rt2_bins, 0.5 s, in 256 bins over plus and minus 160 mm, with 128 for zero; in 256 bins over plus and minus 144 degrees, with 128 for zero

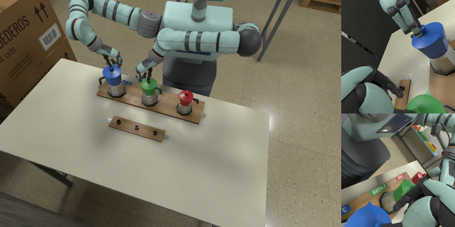R 339 -341 182, 0 -2 -100, -7 100 -2, 15, tips 13 20 105, 13 59 105, 5 37 62. L 380 -199 165, -1 0 -100, -58 81 1, 14, tips 13 -21 105, 13 -58 105, 6 -37 62. Base. Camera 973 -35 821, -55 -4 -83, -13 99 4

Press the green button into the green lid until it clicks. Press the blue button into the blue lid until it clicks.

0 127 128 173 128 128 128 152 127 117 128 127 138 128 128 128 128 127 129 176 128 128 128 151 128 136 127 128 118 128 128 128 128 128 128 128
